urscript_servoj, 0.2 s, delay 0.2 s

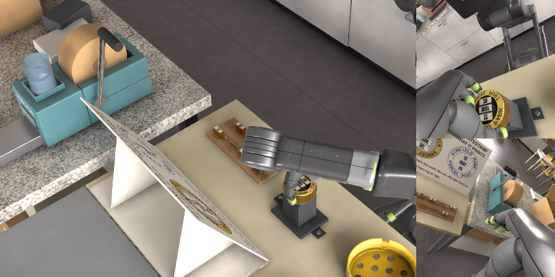R joints 11 117 44 121 -66 86 -133, 329 -289 334, 0 0 -100, 100 0 0, 96, tips 15 -12 123, 21 106 124, 4 106 125, -13 107 122, -28 104 102. L joints 101 19 -90 57 130 -105 -104, 508 99 104, 0 0 -100, 85 53 0, 43, tips 24 -7 124, 13 -85 125, 7 -45 63, -10 -43 56, -22 -42 51. Torso joints 231. Base. Camera 931 939 1207, -19 -68 -71, -93 36 -9
servoj([0.1845, 2.0382, 0.7722, 2.1034, -1.1549, 1.5031, -2.3271]) # right
rq_move(0) # right
set_thumb([0.015, -0.012, 0.123]) # right
set_index([0.021, 0.106, 0.124]) # right
set_middle([0.004, 0.106, 0.125]) # right
set_ring([-0.013, 0.107, 0.122]) # right
set_little([-0.028, 0.104, 0.102]) # right
servoj([1.7671, 0.3338, -1.5781, 0.9910, 2.2635, -1.8407, -1.8189]) # left
rq_move(141) # left
set_thumb([0.024, -0.007, 0.124]) # left
set_index([0.013, -0.085, 0.125]) # left
set_middle([0.007, -0.045, 0.063]) # left
set_ring([-0.010, -0.043, 0.056]) # left
set_little([-0.022, -0.042, 0.051]) # left
set_torso([0.231])
set_base([0.000, 0.000, 0.0000])

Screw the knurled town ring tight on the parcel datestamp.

servoj([1.7682, 0.3290, -1.5798, 0.9873, 2.2598, -1.8486, -1.8304]) # left
rq_move(124) # left
set_thumb([0.023, -0.001, 0.124]) # left
set_index([0.013, -0.092, 0.125]) # left
set_middle([0.007, -0.044, 0.065]) # left
set_base([0.000, 0.000, -0.0001])
